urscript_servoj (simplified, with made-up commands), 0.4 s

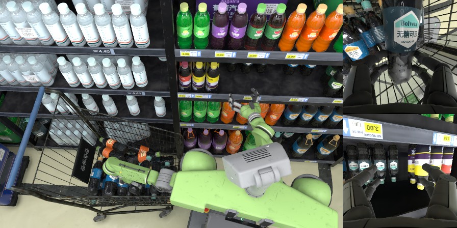R joints -32 -35 84 82 14 -68 -69, 551 85 1163, 84 46 -29, -48 88 -1, 97, tips 18 -57 146, 18 57 147, -18 56 147, -18 -56 147. L joints 88 2 41 46 56 -143 52, 95 554 736, -2 -38 -93, -12 -92 38, 55, tips 19 36 146, 18 -35 146, -18 -35 146, -18 36 146. Torso joints 696. Base. Camera -257 151 2432, 44 17 -88, 27 -96 -5
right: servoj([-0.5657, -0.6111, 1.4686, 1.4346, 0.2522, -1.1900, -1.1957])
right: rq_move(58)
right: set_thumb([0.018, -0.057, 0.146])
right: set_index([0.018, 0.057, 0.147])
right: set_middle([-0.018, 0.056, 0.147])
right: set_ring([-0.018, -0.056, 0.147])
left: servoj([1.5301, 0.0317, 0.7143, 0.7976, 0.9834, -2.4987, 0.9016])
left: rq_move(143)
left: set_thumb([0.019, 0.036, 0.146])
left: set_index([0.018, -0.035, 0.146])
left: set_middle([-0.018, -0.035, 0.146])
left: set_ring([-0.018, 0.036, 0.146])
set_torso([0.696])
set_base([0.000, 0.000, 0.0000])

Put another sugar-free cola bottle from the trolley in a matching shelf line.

right: servoj([-0.4031, -0.6149, 1.3476, 1.4276, 0.9901, -1.1812, -1.8121])
right: rq_move(50)
right: set_thumb([0.018, -0.058, 0.146])
right: set_index([0.018, 0.059, 0.146])
right: set_middle([-0.018, 0.059, 0.146])
right: set_ring([-0.018, -0.058, 0.146])
left: servoj([1.3868, -0.0160, 0.7411, 0.8951, 0.9618, -2.5817, 0.6087])
left: rq_move(173)
left: set_thumb([0.019, 0.001, 0.134])
left: set_index([0.018, 0.015, 0.122])
left: set_middle([-0.018, 0.015, 0.122])
left: set_ring([-0.018, -0.015, 0.124])
set_base([0.000, 0.000, 0.0002])
